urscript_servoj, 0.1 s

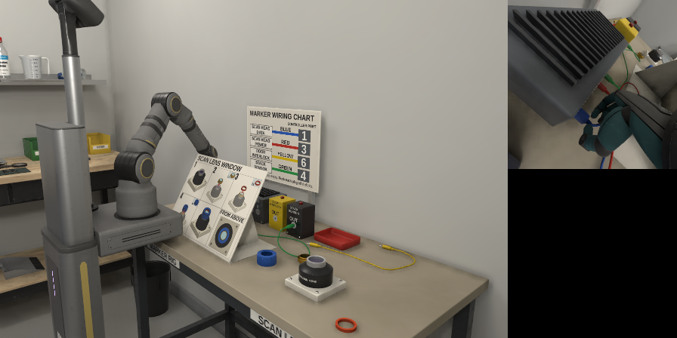R joints -24 36 -5 104 -26 49 132, 468 84 38, 8 25 -97, -3 -97 -25, 7, tips 14 26 90, 15 54 91, 6 36 62. Torso joints 595. Base. Camera -484 -1226 531, 64 74 -21, 76 -65 0
servoj([-0.4220, 0.6239, -0.0880, 1.8083, -0.4476, 0.8577, 2.2990])
rq_move(234)
set_thumb([0.014, 0.026, 0.090])
set_index([0.015, 0.054, 0.091])
set_middle([0.006, 0.036, 0.062])
set_torso([0.595])
set_base([0.000, 0.000, 0.0000])

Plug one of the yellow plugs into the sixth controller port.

servoj([-0.4072, 0.5338, -0.0856, 1.8377, -0.4494, 0.8977, 2.2327])
rq_move(233)
set_index([0.015, 0.053, 0.091])
set_base([0.000, 0.000, 0.0001])
